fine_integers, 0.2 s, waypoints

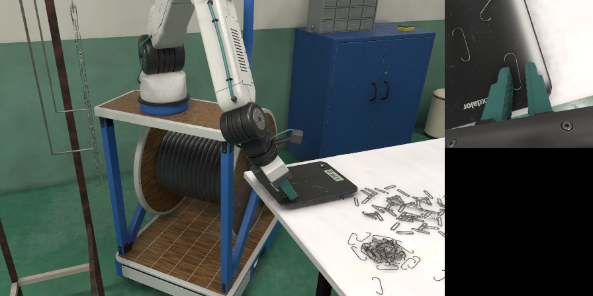R 524 514 34, -34 42 -84, 77 63 0, 16. Camera 1320 714 535, -81 -39 -43, -43 90 0
52388,51359,3358,-11155,-23535,-3245,1566

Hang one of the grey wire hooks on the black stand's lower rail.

52385,51366,3337,-11155,-23536,-3243,1266
